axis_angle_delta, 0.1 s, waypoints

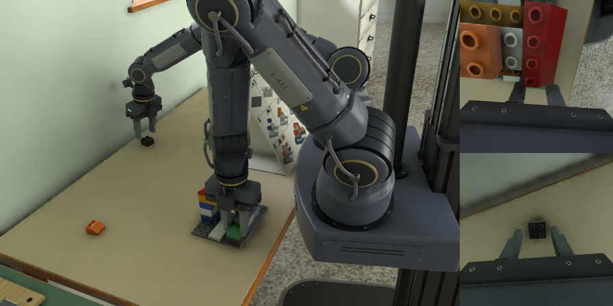R 683 -298 46, 17 -10 -98, -49 -87 0, 48. L 302 147 44, 0 0 -100, -96 29 0, 30. Base. Camera 141 846 639, 20 -85 -49, -98 -18 -7

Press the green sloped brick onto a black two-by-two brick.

right position: -0.1 -0.1 -0.4
left position: 0.0 0.0 0.0; rotation: 0.67 0.74 0.04 0.4; gripper: 0.0
base: 0.0 0.0 0.0
